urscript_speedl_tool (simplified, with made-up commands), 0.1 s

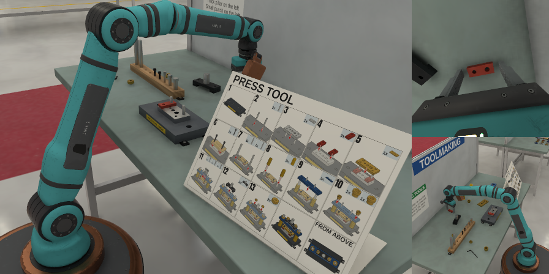R 170 534 1408, 0 100 0, 94 0 34, 80. Base. Camera 1418, 1 48 88, 100 -3 0

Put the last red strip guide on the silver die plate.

speedl(in_tool([0.000, 0.002, 0.005, 0.00, 0.00, 0.00]), a=5)
rq_move(151)
set_base([0.000, 0.000, 0.00])
